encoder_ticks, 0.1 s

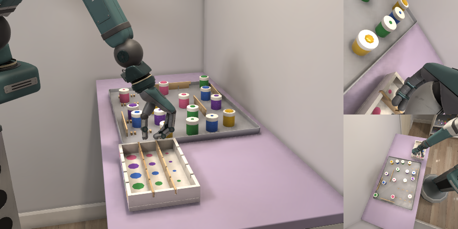R joints 75 36 116 2 -31, 181 -482 69, -33 4 -94, 62 -75 -25, 14, tips 15 18 125, 20 47 120, 6 48 118. Torso joints 659. Base. Camera -596 -1022 504, 79 49 -37, 52 -85 -2
2906,2462,3368,2070,1698,14,15,18,125,20,47,120,6,48,118,659,0,0,2048

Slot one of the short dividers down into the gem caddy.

2853,2432,3410,2115,1730,13,15,19,124,20,47,119,6,49,117,659,0,0,2048
